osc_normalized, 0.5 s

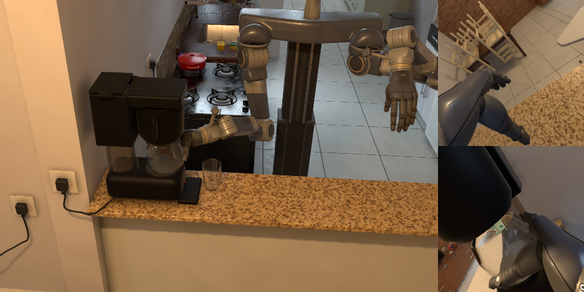R 532 -469 148, 91 -34 -24, -32 -94 15, 96, tips 21 -12 122, 22 125 113, 1 119 117, -19 116 114, -32 122 87. L 532 210 317, 0 0 -100, -100 0 0, 96, tips 15 12 123, 21 -106 124, 4 -106 125, -13 -107 122, -28 -104 102. Camera 1844 -216 1008, -85 -6 -53, -8 100 1

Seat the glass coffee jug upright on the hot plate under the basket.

[-0.343, 0.165, 0.029, 0.000, 0.000, 0.000, -1.00, -0.019, -0.097, -0.049, -0.006, -0.001, -0.008, 0.009, 0.030, -0.018, 0.036, 0.036, -0.015, 0.007, 0.002, 0.004, 0.000, 0.000, 0.000, 0.000, 0.000, 0.000, -1.00, 0.000, 0.000, 0.000, 0.000, 0.000, 0.000, 0.000, 0.000, 0.000, 0.000, 0.000, 0.000, 0.000, 0.000, 0.000]
